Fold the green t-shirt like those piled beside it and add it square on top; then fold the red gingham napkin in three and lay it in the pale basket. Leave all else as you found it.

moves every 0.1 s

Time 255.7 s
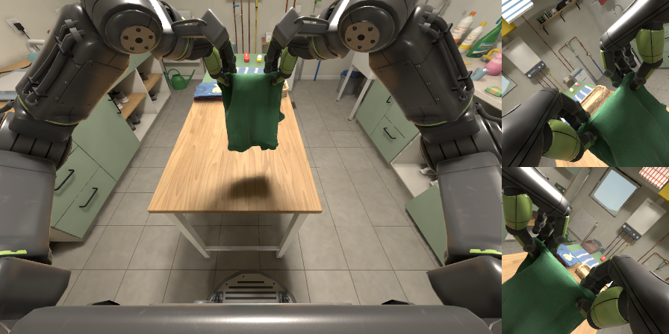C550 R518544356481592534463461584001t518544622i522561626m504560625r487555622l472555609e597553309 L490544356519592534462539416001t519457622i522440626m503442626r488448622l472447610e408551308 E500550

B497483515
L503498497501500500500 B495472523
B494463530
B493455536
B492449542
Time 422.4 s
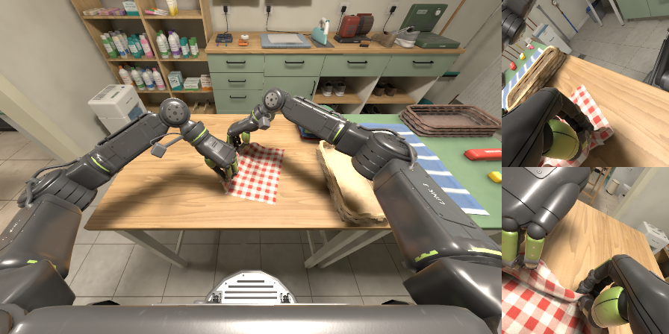C550 R492609362491598484402494521000t515547620i523555625m504555624r487550622l472551609e575568316 L484606331505600499407505537000t513452620i519444626m504447624r487451622l472449609e404579300 E500550

R506498498501500506500 L507499498502496506500
R506499498501500507500t504523488 L507500498502495506500
R506499499502500508500 L507500498503496506500e504492506
R505499498502500508500i496481492 L507500497503496506500
R506499498501501507500m501491496 L507501497502497506500
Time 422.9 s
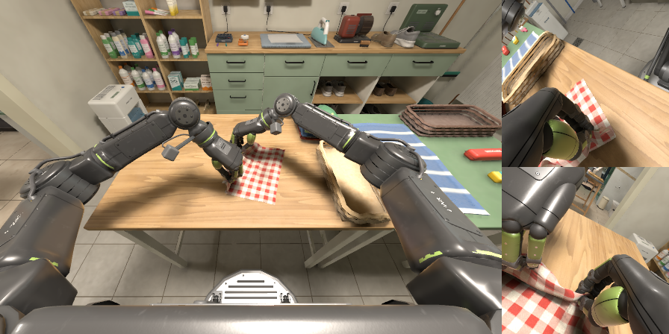C550 R494608362478597487404481521000t515548621i525555625m504555625r487550622l472551609e581573313 L487607331493600503405492529000t514452620i519444626m504447624r487451622l472449609e406575303 E500550

R506499498501501506500t504523487r500499500l500499500 L507501497501498506500
R507499499502501507500m500490496 L507501498502498506500
R506500498502500507500 L507502498502498506500
R506501498501500507500 L507503497502498505500
R504502498501500507500t504523488r500499500l500499500 L507503497501499505500
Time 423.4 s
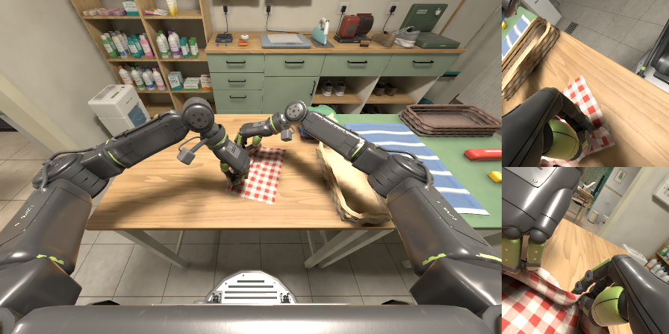C550 R497608362465593490408468521000t515549620i528552625m503554625r487549622l472551609e587579310 L490608330481598505405481525000t514452620i519444626m504447625r487451622l472449609e410574307 E500550

R505502499502501506500 L506503498501499505500i501521491
R506502498502501506500 L506504498502499505500
R506503498501500506500t504523487m502490495 L506505497502499505500m501508496
R505504498501500506500 L506505497501499505500
R504504499501501506500e505508493 L506505498501499505500
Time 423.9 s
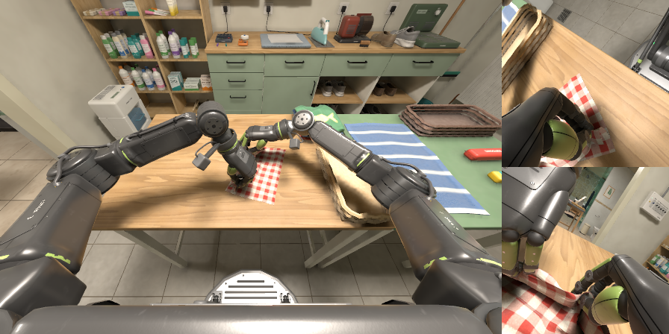C550 R499610362454589493412456521000t516549621i529552625m504555625r487548622l472550609e590585305 L493611329472596507407471523000t513452620i518444626m504447625r487451622l472449609e416573310 E500550

R504504498501501505500 L505505498501500504500
R504503498501500504500 L504504498501500503500
R503502499501500503500 L502503498
L501501499
L501500499500500501500
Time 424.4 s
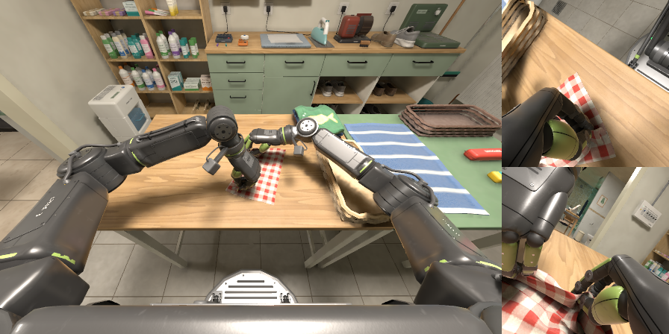C550 R501612361448585495416450521000t516549621i529552625m504555625r487548622l472550609e592588303 L495614329467594508409466522000t513452620i518444626m504447625r487451622l472449609e419573311 E500550

R499499499 L500499499
hold
hold
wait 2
R499498499
hold
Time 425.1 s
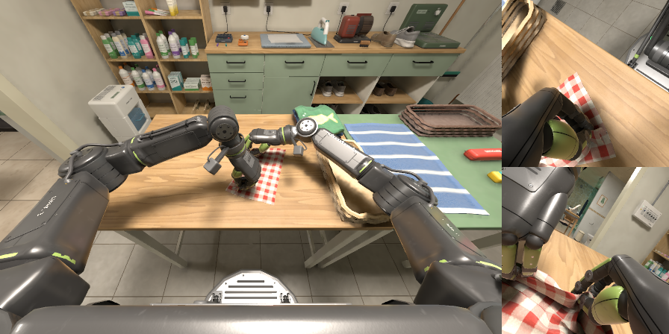C550 R501612361448585495416450521000t516549621i529552625m504555625r487548622l472550609e592588303 L495614329466594508409465522000t513452620i518444626m504447625r487451622l472449609e419573311 E500550

hold
L500499499500500499500
Lt505483492i502518493m501505497r500498500l500498500
L501498498500500499500t503499499i502506497m500498499r500493500l500494500
Lt501512503i501498499m500494500r501493499l500491500
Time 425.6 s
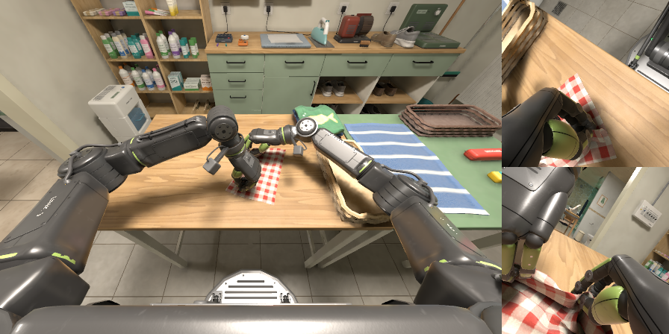C550 R501612361448585495416450521000t516549621i529552625m504555625r487548622l472550609e592588303 L495613329468594508408467522000t515452620i522443626m504445625r487447622l472446609e419573311 E500550

L501498499500500499500t500520504i498491499m500490500r501490500l500489500
Lt501519504i499494499m500493500r500492500l499492500
L500498499500500499500t500515502i500491500m500491501r500491500l500492500
Lt500506500m500495500r499492500l501493500
L500498499500500499500t500506500i500493500m500493500r500491500l501491500
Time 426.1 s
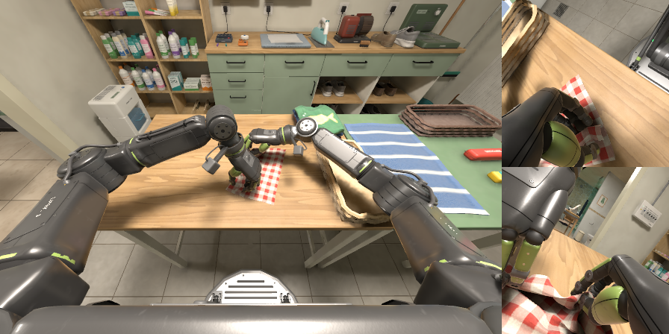C550 R501612361448585495416450521000t516549621i529552625m504555625r487548622l472550609e592588303 L496613329469595508408468523026t515474624i521433625m504433625r488435621l472433609e419573311 E500550

L501498499
L501499499500500499500t500506500i500494500m500494500r500493500l500493500
L501499499t500505500i500495500m500495500r500495500l500495500
L500498499500500499500t500506500i500494500m500494500r500494500l500494500
Lt500505500i500495500m500495500r500495500l500495500
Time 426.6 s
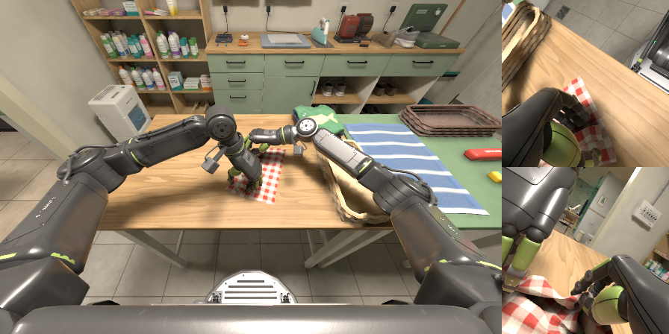C550 R501612361448585495416450521000t516549621i529552625m504555625r487548622l472550609e592588303 L496612329471595507407470523044t515482624i521424625m504423625r488423621l472421610e418573311 E500550

L500499499499500499500t500506500i500494500m500495500r500494500l500494500
L501499499t500505500m500496500r500495500l500495500
L501498499500500499500t500506500i500494500m500495500r500494500l500494500
Lt500505500m500495500
L500499499500500499500t500506500i500494500m500494500r500494500l501497500
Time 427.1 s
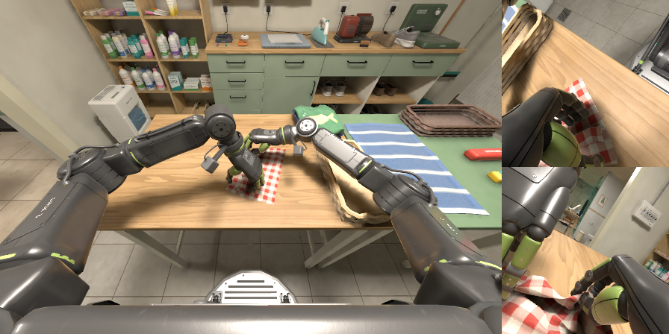C550 R501612361448585495416450521000t516549621i529552625m504555625r487548622l472550609e592588303 L497612328472596507407471523058t515490624i521416625m504417625r488416621l472413610e418574311 E500550

L500499499m500495500l500497499
L500498499500500499500t500506500i500494500m500494500r500494500l500495498
L501498499500500499500t500505500m500495500l500495498
L501498498500500499500t500506500i500494500m500494500r500494500l500493498
L500498498500500499500l499494498
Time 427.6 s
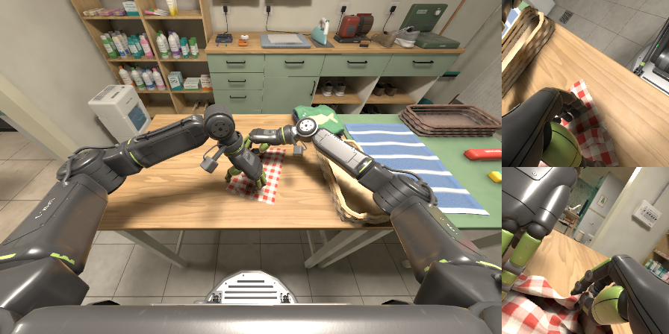C550 R501612361448585495416450521000t516549621i529552625m504555625r487548622l472550609e592588303 L497612328474596506406473523077t515499624i521407625m504407625r487407622l473407608e418574311 E500550

L500499499500500499500
Lt500501500
hold
hold
Rt503520489i491485494m500491496l500501500 L500496499500500499500
R500498499500500499500t501506497i492493497m500496498r500505500l500505500 L499494499t500499500i500501500r500502500l500501500
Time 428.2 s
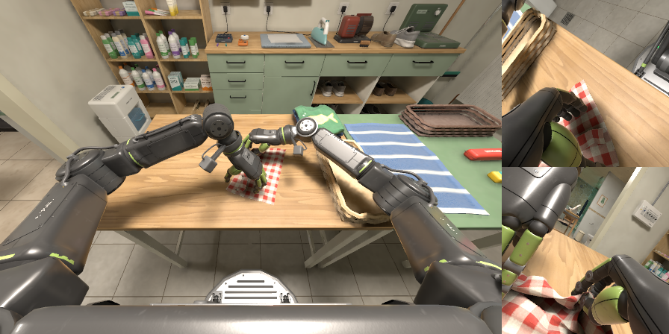C550 R501612361448585495416450521000t514549621i527553626m504555625r487548622l472550609e592588303 L497611328476597506406475523080t515501624i521406625m504406625r487405621l472405607e418574310 E500550

R500497499500500498500t500490502i494503499m500503499r500507500l500512501 L499493499499500498500t500494500i500504500m500502500
R499497499500500498500t501485504i497505500m500504500r500510500l500510500 L499494499499500498500t500499500i500501500m500501500
R499498499500500498500t502479504i497510499m501508499r500512500l500509500 L499494500500500498500m500501500l500501501
R499498499500500498500m500506500r500508500l501506499 L500493499500500498500t500499500i500501500r500502500
R500497499499500498500t500491500i499508500m500507500r500508500l500508500 L500493499500500498500t500499500m500502500l501502501
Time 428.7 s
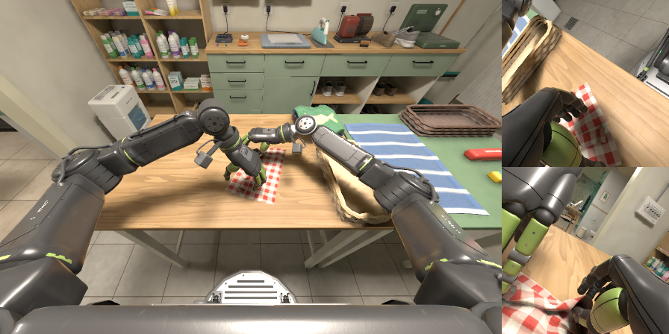C550 R501611361452587494414454521020t515529625i521564625m504563625r487563621l472564609e592586304 L497608328479598505405479523075t515498624i521408625m504407625r488408621l472407608e417574310 E500550

R500497499t500496500i500505500r500506500l500506500 L500494499500500498500t500497500i500503500m500504500r500503500l500502501
R500498499500500498500t500496500i500505500m500505500r500506500l500506500 L500494499t500492500i500505500m500503500
R500498499500500498500t500495500i500505500m500505500r500506500l500506500 L499494499499500498500t500499500i500501500m500501500
R500497500500500498500t500495500i500505500m500505500r500505500l500505500 L499493499t500501500m500501500
R499497500 L499494500499500498500
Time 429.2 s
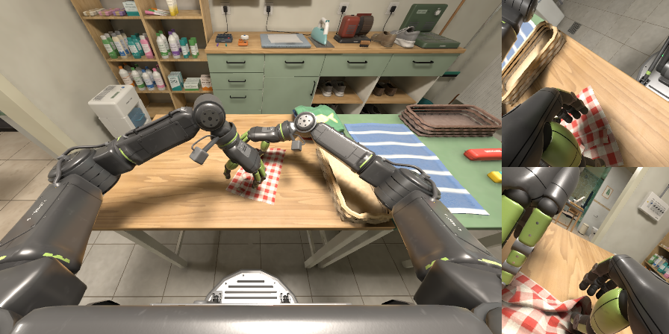C550 R501611362455589494412457521034t515522624i521572625m504571625r487572621l472574609e592584305 L497605328482598504404482524069t515495625i521411625m504410625r488410621l472408608e415573310 E500550

R499496499500500499500 L499495500
R500495499 L497496501500500499500i500501500r500503500l500503501
R501492499 L495496502t501491500i500506500m500502500
R500490499500500499500 L493496503500500498500t500496500m500505500r500505500l500503501
R500488500500500498500 L492495503499500497500t500496500m500505500l500503500
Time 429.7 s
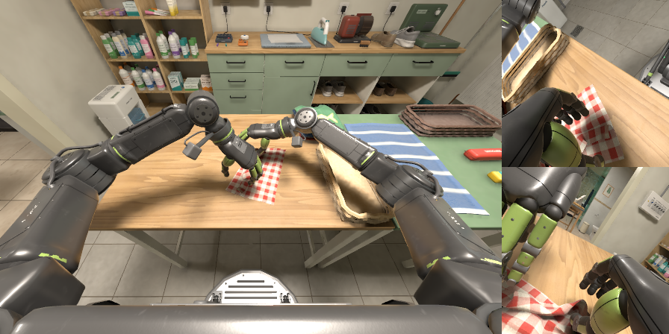C550 R501607362456590493412459522036t515521624i521573625m504572625r487573621l472574609e592582306 L495603330486599504404485524060t515490625i521416625m504414625r488414621l472412609e413573309 E500550

R499488500501500497500 L490496504499500497500t500496500i500503500m500502500r500505500l500505500
R499489500501501496500 L489497505500500497500t501484499i500509500m500504500
R500489501500501495500 L490497505500500497500t500496500i500505500m500505500r500505500l500504500
R500490503500501495500 L490498506499500497500t499500500m500505500l500503500
R498490505501500494500 L489499506499500497500t500498500i500502500m500501500r500505500l500505500
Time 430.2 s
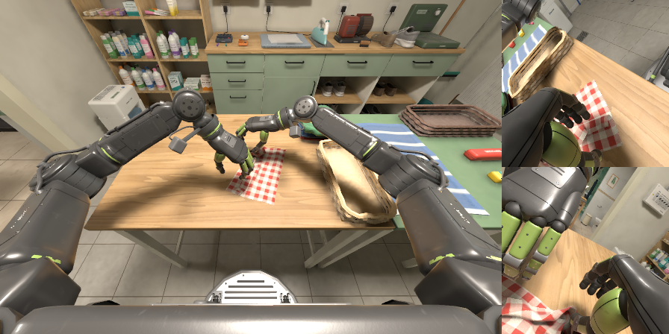C550 R501602363464593495409466523036t515521624i521573625m504572625r487573621l472574609e591576308 L489602333492600502403492524047t515484625i521422625m504420625r488421621l472419609e409574306 E500550

R496491510500500492500 L489500506499500497500t501485497i500508499m500502499
R494491516500501491500 L488500506499500496500t500496500i500505500m500505500r500505500l500504500
R492492520500501491500 L489501506499500496500r500504500l500504500
R492494520500501490500 L490501506500500497500m500504500
R494495517501501492500e475482511 L492501505500500497500t500501500m500499500
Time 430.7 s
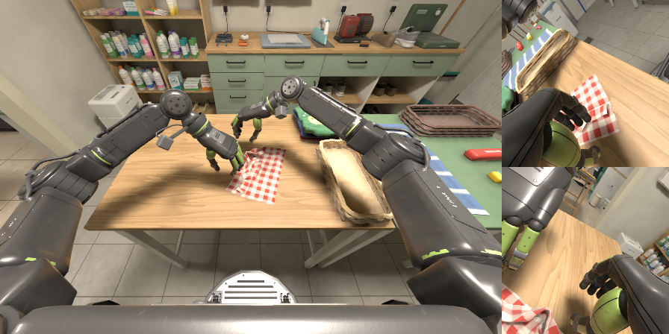C550 R498599373481598494405482524036t515521624i521573625m504572625r487573621l472574609e580567315 L484603337499600501403499524037t515478624i521427625m504425625r488427621l472425609e405575303 E500550

R496496512501500494500e481485507 L495501503t500493499i500503500m500501500
R499497506 Lt500498500i500501500
L500499499500501500500t500493499i500503500m500503500
Lt500504500i500499500
hold
